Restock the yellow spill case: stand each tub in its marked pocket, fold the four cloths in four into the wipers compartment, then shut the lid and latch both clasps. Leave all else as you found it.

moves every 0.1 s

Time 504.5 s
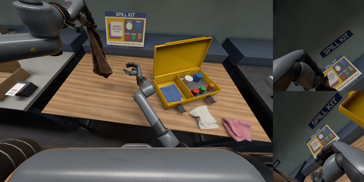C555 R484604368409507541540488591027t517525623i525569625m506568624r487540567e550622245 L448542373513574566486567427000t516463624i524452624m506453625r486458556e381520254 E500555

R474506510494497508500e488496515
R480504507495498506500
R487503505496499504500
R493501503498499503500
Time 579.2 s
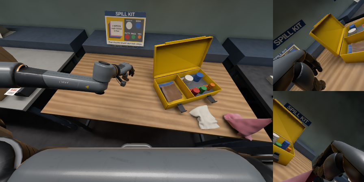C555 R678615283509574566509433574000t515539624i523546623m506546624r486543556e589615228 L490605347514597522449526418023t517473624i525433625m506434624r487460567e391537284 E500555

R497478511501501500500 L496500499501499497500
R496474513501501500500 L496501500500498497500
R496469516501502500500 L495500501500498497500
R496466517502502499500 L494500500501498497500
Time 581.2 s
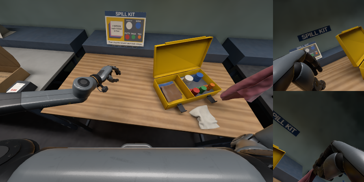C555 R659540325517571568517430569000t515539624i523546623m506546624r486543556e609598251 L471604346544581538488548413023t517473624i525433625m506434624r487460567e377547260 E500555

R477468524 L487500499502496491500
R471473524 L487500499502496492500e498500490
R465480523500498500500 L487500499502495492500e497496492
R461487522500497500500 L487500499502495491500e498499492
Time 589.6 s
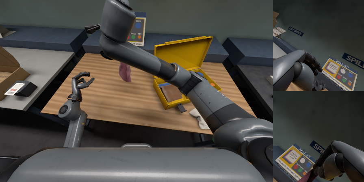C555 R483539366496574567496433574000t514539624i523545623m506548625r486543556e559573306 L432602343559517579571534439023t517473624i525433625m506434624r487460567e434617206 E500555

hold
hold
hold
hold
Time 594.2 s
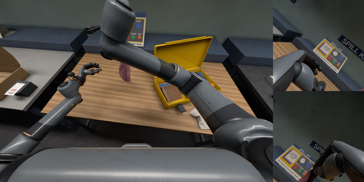C555 R483539366496574567496433574000t514539624i523545623m506548625r486543556e559574306 L438604365583520552553501415027t517475624i525431625m506432624r487460567e388595235 E500555

L503500506498507501500
L504500506499508501500
L504500505499508500500e491485514
L504499505499508500500e491484514
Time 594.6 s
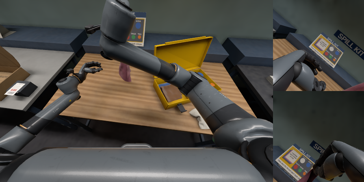C555 R483539366496574567496433574000t514539624i523545623m506548625r486543556e559573306 L439604368589522540542499409027t517475624i525431625m506432624r487460567e385589241 E500555

L504500505499507500500
L503500505499507500500
L503500505499508500500
L504500505500508499500
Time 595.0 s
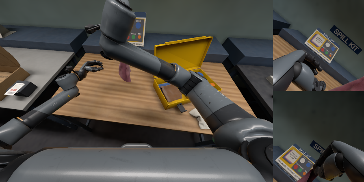C555 R483539366496574567496433574000t514539624i523545623m506548625r486543556e559573306 L441604370593522530531498405027t517475624i525431625m506432624r487460567e383584247 E500555

L504500504500507498500
L504500504500507498500
L504500504500507498500
L504500504500507497500
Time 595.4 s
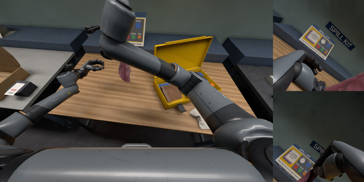C555 R483539366496574567496433574000t514539624i523545623m506548625r486543556e559573306 L443604371596519519520497402027t517475624i525431625m506432624r487460567e383583253 E500555

L504500504500507497500
L504500504501507497500
L505500504501507496500
L505501503501506495500
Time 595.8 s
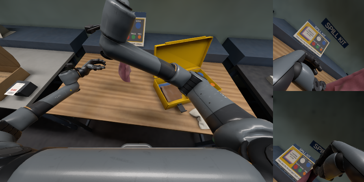C555 R483539366496574567496433574000t514539624i523545623m506548625r486543556e559573306 L444604372598514510511498401027t517475624i525431625m506432624r487460567e385583258 E500555

L505501503501505495500
L505501503501505495500
L504500503501505495500
L504500503502505495500
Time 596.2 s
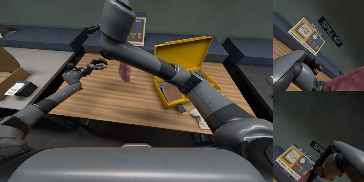C555 R483539366496574567496433574000t514539624i523545623m506548625r486543556e559573306 L446604373600506502502498400027t517475624i525431625m506432624r487460567e389586263 E500555

L503501503501504496500
L503500502501503497500
L502500500500501498500
L501500500500500499500
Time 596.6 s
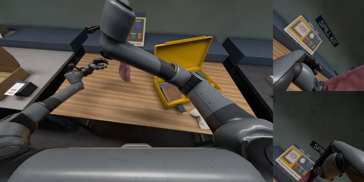C555 R483539366496574567496433574000t514539624i523545623m506548625r486543556e559573306 L447604374600501497497500400027t517475624i525431625m506432624r487460567e391587266 E500555

hold
hold
R500500500500499500500
R501500500500498500500
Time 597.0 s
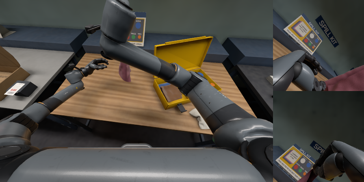C555 R483539366496574567495433574000t514539624i523545623m506548625r486543556e559573306 L447604374600500497497500400027t517475624i525431625m506432624r487460567e391587266 E500555

R501500499500497500500
R501500499500497500500
R501500499500496500500
R501499499501494500500
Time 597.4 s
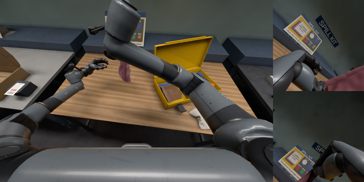C555 R483539365492574566491433574000t514539624i523545623m506548625r486543556e561575306 L447604374600500497497500400027t517475624i525431625m506432624r487460567e391587266 E500555

R501500499501494501500
R502500499500493501500
R501500499500492500500
R502500499501492500500
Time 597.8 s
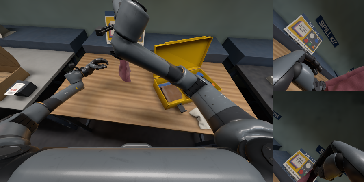C555 R483539365484574566483432572000t514539624i523545623m506548625r486543556e565577304 L447604374600500497497500400027t517475624i525431625m506432624r487460567e391587266 E500555

R502500499501491501500
R502500499501490501500m500491495
R502500498501489501500
R502499498501488500500
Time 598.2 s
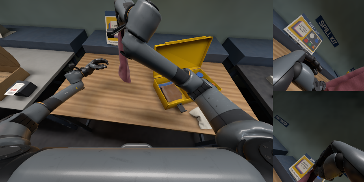C555 R483539365475572564474431568000t514539624i523545623m506548625r486543556e570579302 L447604374600500497497500400027t517475624i525431625m506432624r487460567e391587266 E500555

R502500499500488500500
R502501499500487501500
R502500499501486501500
R502500499501486501500
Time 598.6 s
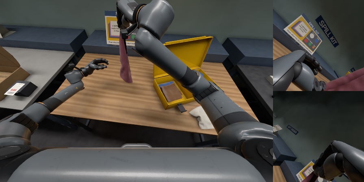C555 R484539364463572559462430561000t514539624i523545623m506547625r486543556e577581299 L447604374600500497497500400027t517475624i525431625m506432624r487460567e391587266 E500555

R503500499501487501500
R502500499501487501500
R502500499500486500500
R502500499500486500500e518490497
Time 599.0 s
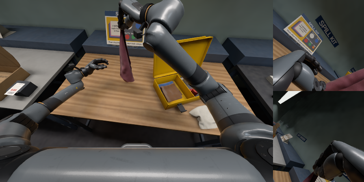C555 R484539363450571550450429550000t515539624i523546623m506547625r486543556e583581298 L447604374600500497497500400027t517475624i525431625m506432624r487460567e391587266 E500555

R502500500501487501500
R502500500501487501500
R502500499500486501500
R502500499500486501500
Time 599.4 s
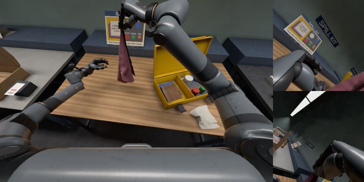C555 R484539362440570539442428538000t515539624i523546623m506547625r486543556e590576296 L447604374600500497497500400027t517475624i525431625m506432624r487460567e391587266 E500555

R502500500500487501500
R502500500500487501500
R502499499500486500500
R502500499500486500500
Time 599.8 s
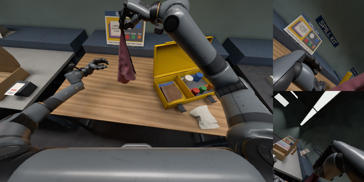C555 R485539362433569527436428526000t515539624i523546623m506547625r486543556e593571296 L447604374600500497497500400027t517475624i525431625m506432624r487460567e391587266 E500555

R501500499500486501500
R501500499499486501500
R501500499499487500500
R501500500500487500500
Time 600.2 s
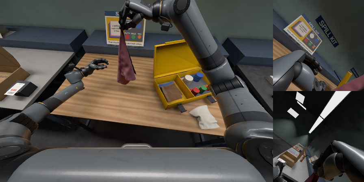C555 R485540361428569513433427513000t515539624i523546623m506547625r486543556e589571299 L447604374600500497497500400027t517475624i525431625m506432624r487460567e391587266 E500555

R501499500500486501500
R501499499500487501500
R501500499500488500500
R501500499500488500500
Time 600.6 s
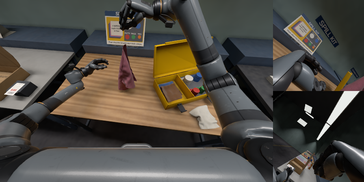C555 R486539361426568499432426499000t514540623i523546623m506545624r486543556e583571302 L447604374600500497497500400027t517475624i525431625m506432624r487460567e391587266 E500555

R500500500500489500500
R501500500500490500500
R501500500500491500500t502501500i500505501m500505500r500500501
R500500500500492500500t502501500m500505500r500499505
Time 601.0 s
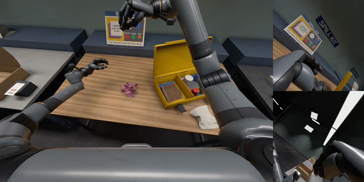C555 R486539360427567488433426489000t515539624i523547624m506548624r486542557e577569305 L447604374600500497497500400027t517475624i525431625m506432624r487460567e391587266 E500555

R500499500500492500500t502503499m500503500r500498507
R501500500500493500500t503510497i500500499m500498499r500499505
R500500500500494500500t503508498i500501500m500498499r500501498
R500500500500495500500t502503499i500503500m500499500r500501498
